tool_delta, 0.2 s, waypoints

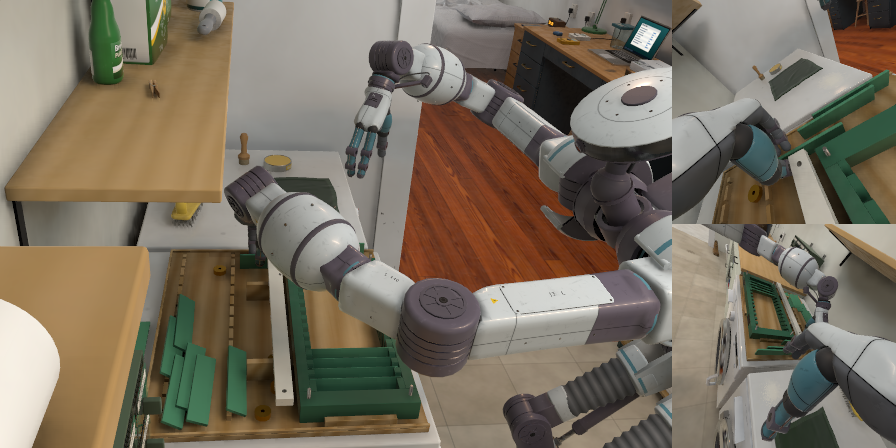R 126 631 1484, 0 100 0, -47 0 -88, 119, tips 21 -14 152, 34 130 154, 9 130 155. L -112 773 1257, -1 100 8, 13 8 -99, 17, tips 21 -39 153, 30 -76 155, 6 -76 155. Base. Camera 825, 3 48 88, 100 -7 0

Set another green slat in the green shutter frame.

R500500500t500500500i500500500 L500500502500500500501t500500500i500500500 B500500500
